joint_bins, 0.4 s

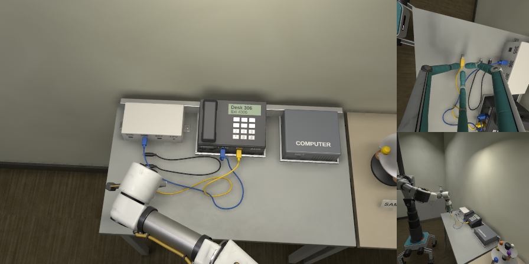R joints 76 44 -101 118 60 -65 89, 540 -87 65, 20 17 -97, 97 -16 17, 14, tips 0 -15 199, 12 6 199, -11 6 199. Torso joints 419. Base. Camera 267 -347 1248, 38 12 -92, 29 -96 -1

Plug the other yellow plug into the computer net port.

129 156 122 134 137 172 56 29 128 128 128 128 128 128 128 128 128 127 128 128 128
